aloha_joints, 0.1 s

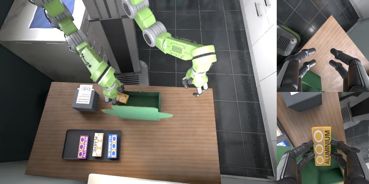R joints -33 -12 74 53 112 157 -12, 435 34 964, 0 -1 -100, -92 39 0, 42, tips 19 -31 147, 18 27 146, -18 27 146, -18 -30 147. L joints 34 -18 70 70 118 150 -61, 427 431 969, 12 8 -99, 81 57 14, 38, tips 18 27 147, 18 -27 147, -18 -27 147, -18 27 147. Torso joints 738. Base. Camera 705 198 1717, -35 -6 -94, 5 100 -8
[0.591, -0.316, 1.215, 1.228, 2.054, 2.623, -1.068, 0.30, 0.018, 0.027, 0.147, 0.018, -0.027, 0.147, -0.018, -0.027, 0.147, -0.018, 0.027, 0.147, -0.583, -0.202, 1.300, 0.923, 1.950, 2.739, -0.205, 0.33, 0.019, -0.031, 0.147, 0.018, 0.027, 0.146, -0.018, 0.027, 0.146, -0.018, -0.030, 0.147, 0.738, 0.000, 0.000, 0.000]

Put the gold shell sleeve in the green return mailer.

[0.592, -0.317, 1.216, 1.228, 2.055, 2.623, -1.070, 0.30, 0.018, 0.027, 0.146, 0.018, -0.027, 0.147, -0.018, -0.027, 0.147, -0.018, 0.027, 0.147, -0.671, -0.007, 1.156, 0.855, 2.011, 2.671, -0.206, 0.21, 0.019, -0.017, 0.143, 0.018, 0.007, 0.140, -0.018, 0.006, 0.140, -0.018, -0.008, 0.141, 0.738, 0.000, 0.000, 0.000]
